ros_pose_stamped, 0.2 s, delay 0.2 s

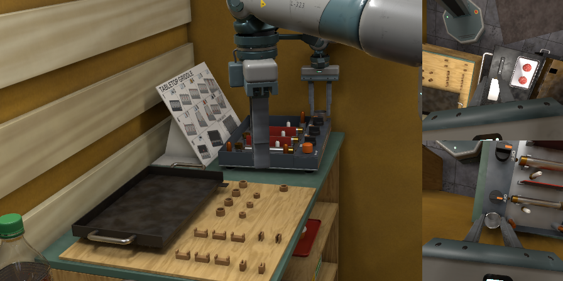R 217 -785 951, 0 0 -100, 95 -31 0, 45. L 542 328 1199, 0 0 -100, 0 100 0, 28. Base. Camera 629 1234 1528, -1 -95 -31, -100 3 -6
right_pose: {position: {x: 0.2170, y: -0.7851, z: 0.9510}, orientation: {x: -0.808, y: -0.589, z: 0.001, w: 0.002}}
right_gripper: {position: 0.0452}
left_pose: {position: {x: 0.5421, y: 0.3275, z: 1.1993}, orientation: {x: 0.000, y: 1.000, z: 0.002, w: 0.000}}
left_gripper: {position: 0.0276}
base: {forward: 0.0000, left: 0.0000, turn_left: 0.000}

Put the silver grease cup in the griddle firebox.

right_pose: {position: {x: 0.2167, y: -0.7849, z: 0.9389}, orientation: {x: -0.808, y: -0.589, z: 0.001, w: 0.001}}
right_gripper: {position: 0.0353}
left_pose: {position: {x: 0.5420, y: 0.3274, z: 1.1994}, orientation: {x: 0.000, y: 1.000, z: 0.002, w: 0.000}}
